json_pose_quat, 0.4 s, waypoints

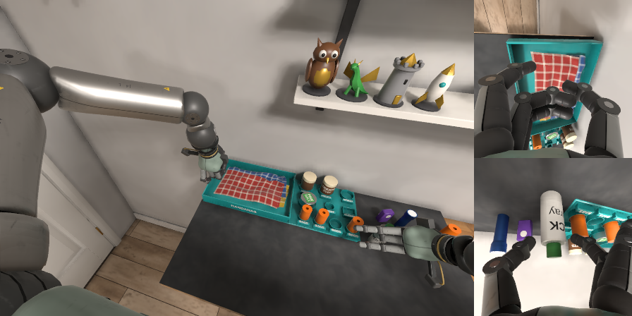R 538 -309 85, 58 27 -77, -42 91 0, 52, tips 0 -36 145, 23 98 134, 0 34 146, -23 102 129. L 578 241 116, 31 0 -95, 95 -1 31, 0, tips 0 22 137, 23 -32 146, 0 20 110, -23 20 110. Base. Camera 133 24 651, 69 22 -69, 31 -95 0
{"right": {"position": [0.538, -0.309, 0.085], "rotation": [0.331, -0.202, 0.919, 0.075], "gripper": 0.052, "thumb": [0.000, -0.036, 0.145], "index": [0.023, 0.098, 0.134], "middle": [0.000, 0.034, 0.146], "ring": [-0.023, 0.102, 0.129]}, "left": {"position": [0.578, 0.241, 0.116], "rotation": [0.112, 0.700, 0.696, 0.111], "gripper": 0.000, "thumb": [0.000, 0.022, 0.137], "index": [0.023, -0.032, 0.146], "middle": [0.000, 0.020, 0.110], "ring": [-0.023, 0.020, 0.110]}, "base": [0.000, 0.000, 0.000]}

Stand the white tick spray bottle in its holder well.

{"right": {"position": [0.538, -0.308, 0.083], "rotation": [0.332, -0.206, 0.917, 0.076], "gripper": 0.044, "thumb": [0.000, -0.031, 0.145], "index": [0.023, 0.102, 0.129], "middle": [0.000, 0.029, 0.146], "ring": [-0.023, 0.102, 0.130]}, "left": {"rotation": [0.109, 0.701, 0.696, 0.109], "thumb": [0.000, 0.023, 0.137], "index": [0.023, -0.033, 0.146], "ring": [-0.023, 0.020, 0.111]}, "base": [0.000, 0.000, 0.001]}
